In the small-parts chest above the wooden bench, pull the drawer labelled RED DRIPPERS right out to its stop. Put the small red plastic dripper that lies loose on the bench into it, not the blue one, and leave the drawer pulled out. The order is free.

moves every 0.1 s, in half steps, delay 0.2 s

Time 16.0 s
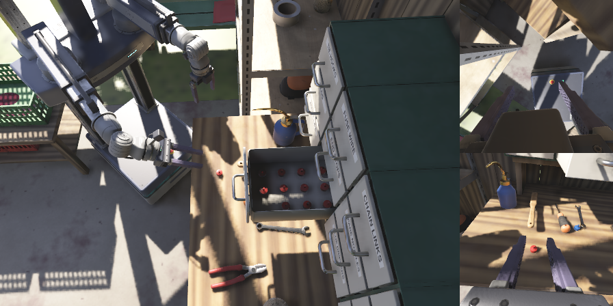C562 R469732367588547503503500400037e398703385 L465765458500600500432500427080e447703475

R500552500e501548502 L500560500e498548501
R500552500e503548501 L500560500e498548501
R501546502e500548500 L500554500e498548501
R501536502e496546502 L498544501e498546501
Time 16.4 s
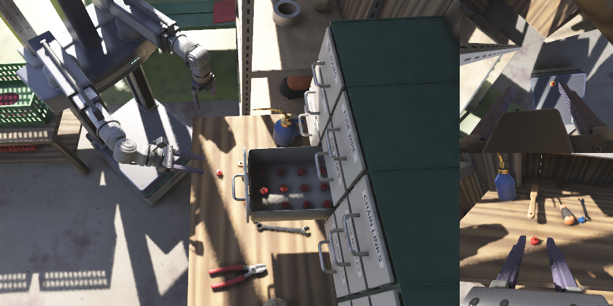C562 R469743367588547503503500400037e398713385 L465777458500600500432500427080e447713475

R500524500e498532501 L499530503e498532501
Re498514501
L500500500
hold
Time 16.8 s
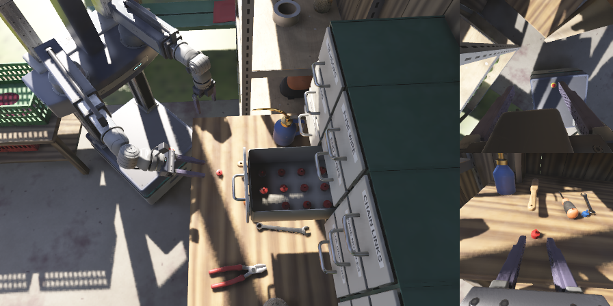C562 R469748367589546503503500400037e398719385 L465782458500600500432500427080e447719475

hold
R500500500
hold
R505502502501500502500
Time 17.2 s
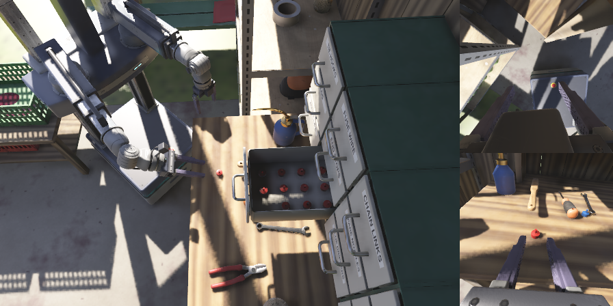C562 R469748367589546503503500400037e398719385 L465782458500600500432500427080e447719475

R520510504500500504500
R535518503498500510500
R548526503498500514500
R548526503500500513500
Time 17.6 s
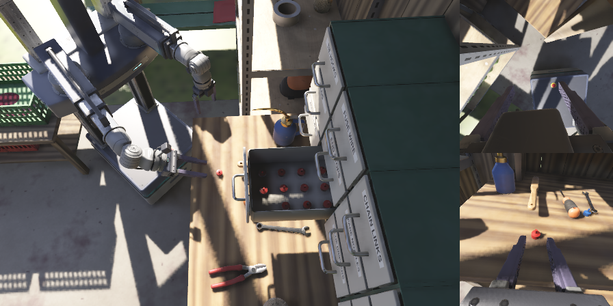C562 R473750367587549503503500400037e402719385 L465782458500600500432500427080e447719475

R544524503500500513500
R530520503499500512500
R521514501
R512508501500500504500
